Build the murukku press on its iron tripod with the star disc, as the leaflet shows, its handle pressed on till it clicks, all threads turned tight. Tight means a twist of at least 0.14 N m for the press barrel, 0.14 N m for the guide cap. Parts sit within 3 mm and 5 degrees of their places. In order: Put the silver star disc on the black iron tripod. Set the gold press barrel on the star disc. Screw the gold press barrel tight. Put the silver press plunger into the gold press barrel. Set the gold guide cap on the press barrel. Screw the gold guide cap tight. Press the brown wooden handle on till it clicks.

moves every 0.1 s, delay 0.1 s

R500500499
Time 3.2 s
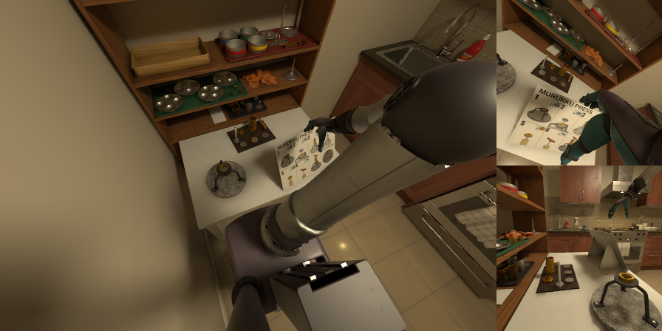C558 R574638366500600500469500595096t515488623i521606624m504606625r487607622l472604602e554529281

B500497503
B500488510
B501476519
B502463529
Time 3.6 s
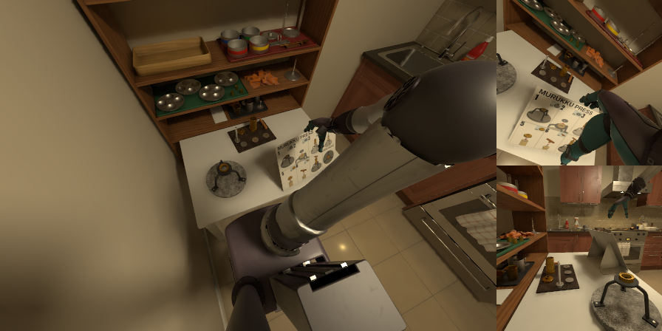C558 R574637366500600500469500595096t515488623i521606624m504606625r487607622l472604602e554529281

B503453538
R502500501 B504444545
B505439549
B505435552
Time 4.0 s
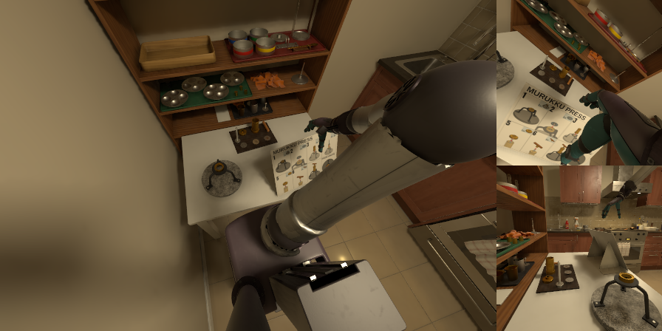C558 R574638366500600500469500595096t515488623i521606624m504606625r487607622l472604602e551529280

B505433554
B505434554
B505437551
B505443546
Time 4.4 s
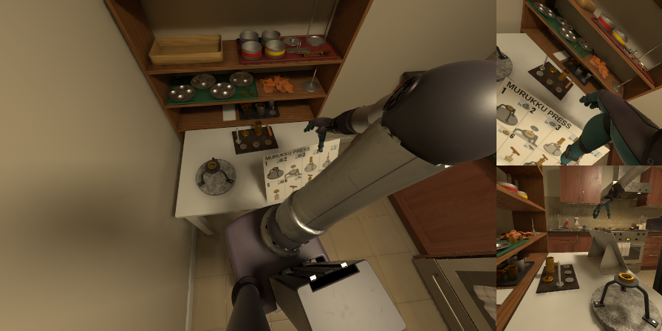C558 R573638366500600500469500595096t515488623i521606624m504606625r487607622l472604602e550529280

B504450540
B503460533
B501471524
B500484514
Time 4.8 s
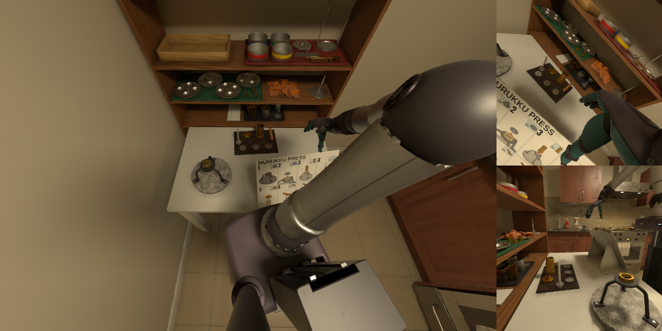C558 R573638366500600500469500595096t515488623i521606624m504606625r487607622l472604602e551529280

hold
hold
hold
hold
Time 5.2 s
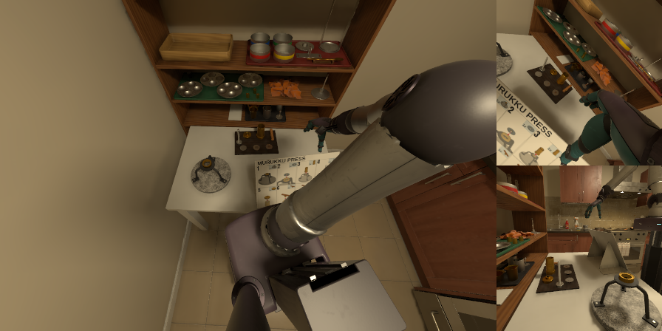C558 R573638366500600500469500595096t515488623i521606624m504606625r487607622l472604602e553529281

hold
hold
hold
hold
Ri499500500m500496500
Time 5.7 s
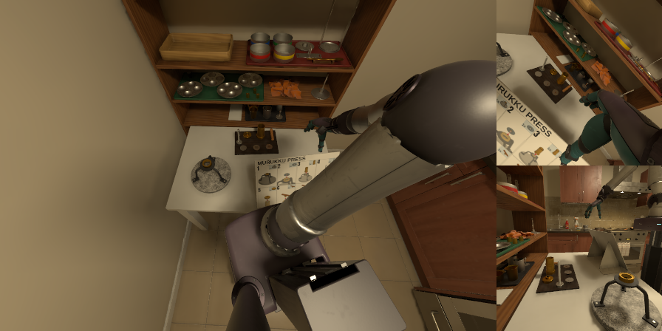C558 R574638366500600500469500595096t515488623i521606624m504606625r487607622l472604602e554529281

Ri497500500m500476497r500484501l500495502
Ri496500500m501450480r500456492l502471507
Ri495500500m502446456r502438465l506442491
Rm502467457r503453448l507442463
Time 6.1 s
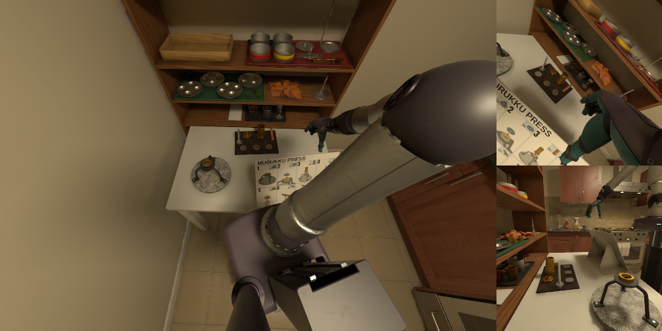C558 R574638366500600500469500595083t515488623i518605624m505566613r487573618l473584608e554529281

Rm501488475r502480458l505469455
Rr501497481l501493468
Rm500499495l500500490
Rr500500498l501500498
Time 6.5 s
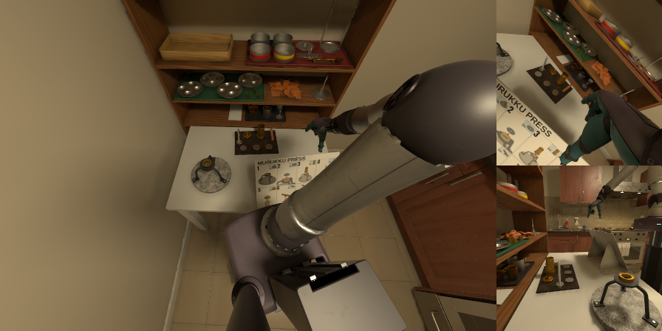C558 R574638366500600500469500595072t515488623i515605624m506544579r490539570l479539563e554529281

Rr500500498l501500498
Rr500500498
Rr500500498
hold
Rr500501499l500501499
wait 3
R492501512t500503501i500494501
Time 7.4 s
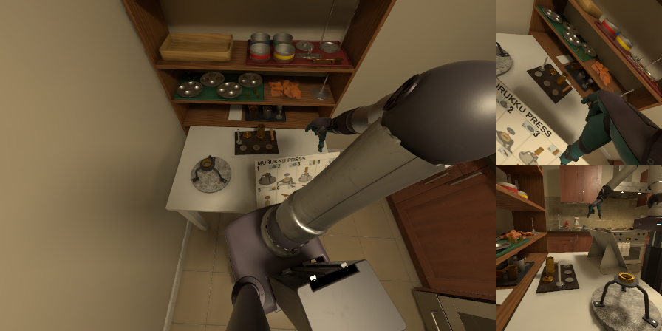C558 R574638366500600500469500595072t515488623i515605624m506544575r490540566l479539560e554529281

R484504526500501500500t500512501i500483498
R475511541500502500500i500484497
R470518550t500511500i500485488
R467525554500502500500t500509496
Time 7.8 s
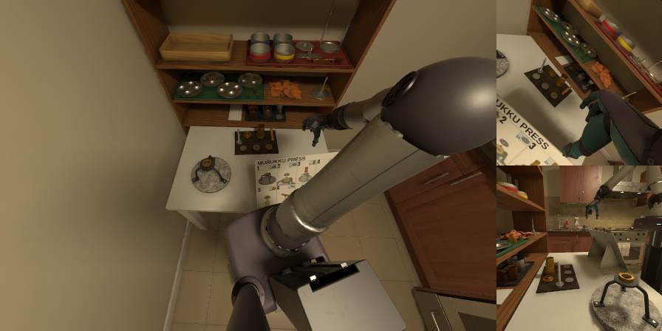C558 R568640376500600499471500596049t515500624i515585620m506544575r490540566l479539560e557531288

R466530555501502500500t500511489
R466534553501503500500t501512487i500499499
R467538551501503499500t501513497i501491497m500500498r500500498l500500499
R469542549501503499500t499498502i500497496m500499500r499500500l500499500
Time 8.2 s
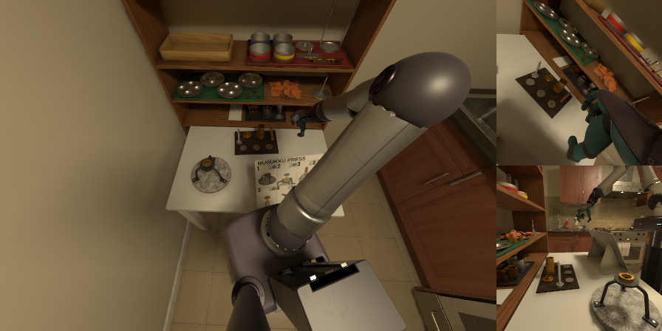C558 R559649391499600499473501596034t516513613i515581613m506544574r490540566l479539560e560536299

R470545548501503499500t499499495i500500496r499500500l500500501
R472548546t499503496i500498500m500500499r500501500l500500499
R473550543501502500500t501516494i502488498m500500497r500500497l500500498
R474552541501503500500t500500499i500500499m500501500r501500500l501500500
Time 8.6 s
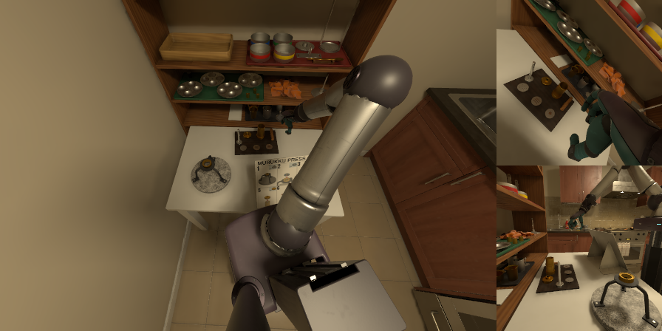C558 R550663406500600499475501597028t515517611i516576610m506543573r490540566l479539559e561545317

R476555538t501504496i501497497m500500499r500500499l500500499
R478557534501503500500t500491497i499509500m500500502r500500502l500500501
R481558529l500500501
R486552521501502500500
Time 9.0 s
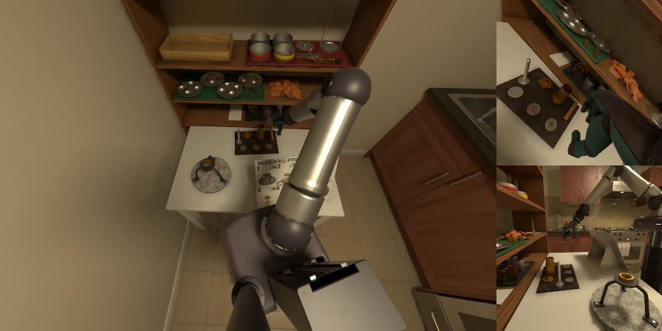C558 R542680418500600500478500598026t516519608i516575608m506543573r490540565l479539559e559559333

R491543514501502499500
R496528507
hold
hold
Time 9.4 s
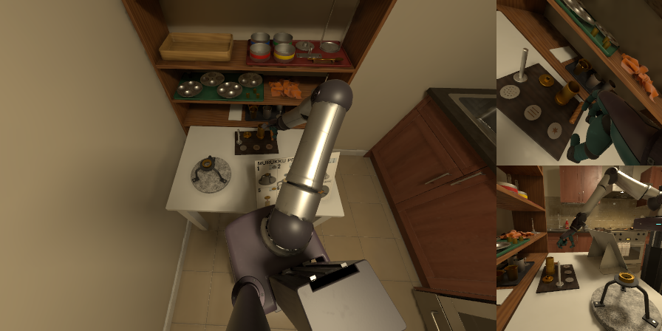C558 R539693422500600500480500598032t516515607i516579608m506543574r490540566l479539560e558571342

R500501499500500500500
hold
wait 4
R500498498
hold
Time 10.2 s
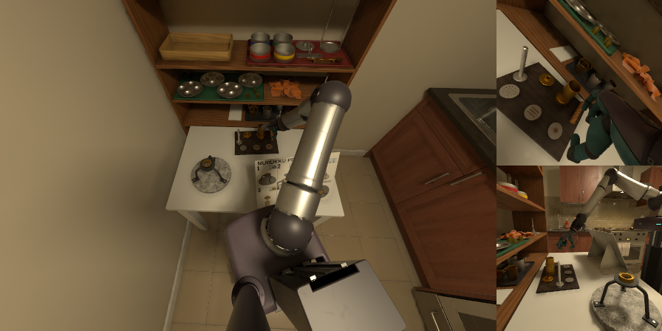C558 R539694423500600500480500598032t516515607i516579608m506543574r490540566l479539560e559572343

hold
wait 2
R499501499
R499507499e500508500
R500516499e500517501
